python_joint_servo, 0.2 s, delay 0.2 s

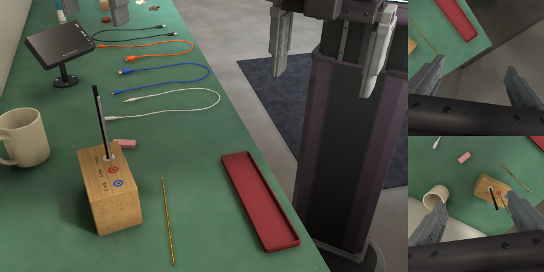R joints 22 11 29 98 0 42 -22, 398 -328 308, 0 0 -100, 0 100 0, 94. L joints -23 21 17 103 0 39 23, 412 39 297, 0 0 -100, 0 100 0, 94. Torso joints 853. Camera 844 147 515, -69 -43 -58, -52 85 -2
right.servo_j([0.390, 0.185, 0.515, 1.717, 0.000, 0.725, -0.390])
right.gripper.move(0.094)
left.servo_j([-0.402, 0.370, 0.296, 1.791, 0.000, 0.685, 0.402])
left.gripper.move(0.094)
torso.move(0.853)

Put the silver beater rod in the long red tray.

right.servo_j([0.390, 0.186, 0.514, 1.716, 0.001, 0.727, -0.391])
left.servo_j([-0.427, 0.352, 0.318, 1.818, 0.001, 0.600, 0.383])
left.gripper.move(0.085)
